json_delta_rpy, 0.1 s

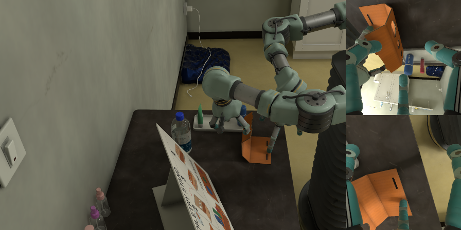R 416 31 32, 7 -21 -97, -54 81 -22, 142, tips 0 -82 147, 71 41 147, -71 41 146. L 578 98 135, -25 -31 -92, 94 17 -31, 80, tips 0 48 147, 42 -24 147, -41 -24 147. Base. Camera 679 1140 978, 8 -79 -60, -100 -4 -8

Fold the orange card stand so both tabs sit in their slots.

{"right": {"position": {"x": -0.3, "y": 0.0, "z": -2.0}}, "left": {"grip": 0.57}}
